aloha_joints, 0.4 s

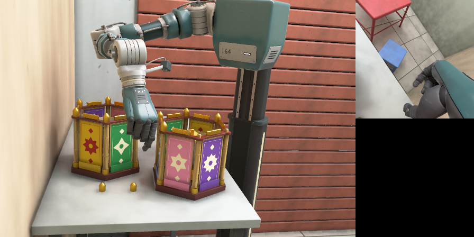R joints 70 34 -79 96 77 -69 -9, 525 -18 199, -9 -22 -97, 36 90 -24, 22, tips 15 21 124, 15 73 125, 7 43 74, -10 40 66, -22 39 59. Torso joints 775. Base. Camera 1175 546 514, -79 -55 -28, -59 81 7
[1.225, 0.592, -1.374, 1.668, 1.343, -1.197, -0.152, 0.23, 0.015, 0.021, 0.124, 0.015, 0.073, 0.125, 0.007, 0.043, 0.074, -0.010, 0.040, 0.066, -0.022, 0.039, 0.059, 0.775, 0.000, 0.000, 0.000]

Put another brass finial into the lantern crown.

[1.164, 0.613, -1.360, 1.595, 1.529, -1.226, -0.566, 0.23, 0.015, 0.021, 0.124, 0.015, 0.073, 0.125, 0.006, 0.043, 0.073, -0.010, 0.040, 0.066, -0.021, 0.039, 0.059, 0.775, 0.000, 0.000, -0.001]
